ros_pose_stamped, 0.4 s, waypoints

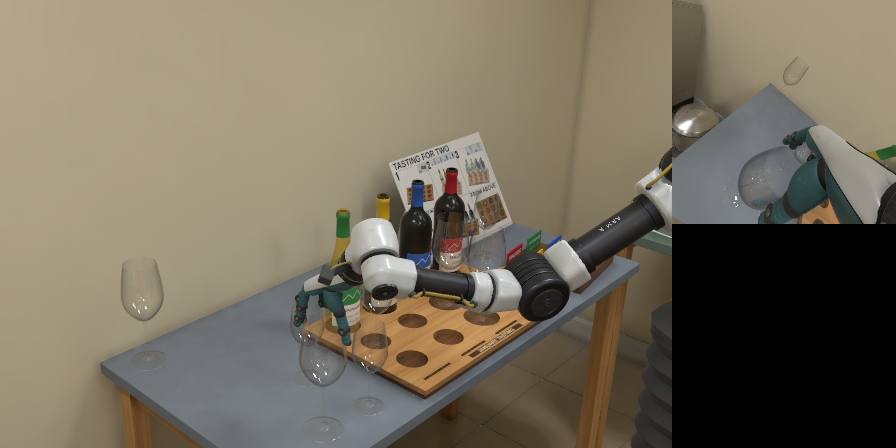R 583 -483 225, 0 0 -100, 33 -94 0, 96, tips 15 -10 124, 23 103 125, 6 103 126, -10 40 66, -21 39 59. Base. Camera 1220 667 989, -46 -80 -39, -87 50 0
pose: {position: {x: 0.5830, y: -0.4834, z: 0.2250}, orientation: {x: -0.986, y: -0.166, z: 0.001, w: 0.002}}
gripper: {position: 0.0960}
thumb: {thumb_x: 0.0152, thumb_y: -0.0096, thumb_z: 0.1237}
index: {index_x: 0.0234, index_y: 0.1030, index_z: 0.1252}
middle: {middle_x: 0.0064, middle_y: 0.1032, middle_z: 0.1257}
ring: {ring_x: -0.0099, ring_y: 0.0401, ring_z: 0.0661}
little: {little_x: -0.0212, little_y: 0.0389, little_z: 0.0594}
base: {forward: 0.0000, left: 0.0000, turn_left: 0.000}

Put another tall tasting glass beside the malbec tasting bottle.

pose: {position: {x: 0.5830, y: -0.4834, z: 0.2251}, orientation: {x: -0.986, y: -0.166, z: 0.001, w: 0.001}}
gripper: {position: 0.0859}
thumb: {thumb_x: 0.0152, thumb_y: -0.0026, thumb_z: 0.1247}
index: {index_x: 0.0233, index_y: 0.0977, index_z: 0.1256}
middle: {middle_x: 0.0064, middle_y: 0.0993, middle_z: 0.1257}
ring: {ring_x: -0.0099, ring_y: 0.0402, ring_z: 0.0663}
little: {little_x: -0.0210, little_y: 0.0390, little_z: 0.0586}
base: {forward: -0.0002, left: -0.0002, turn_left: 0.000}
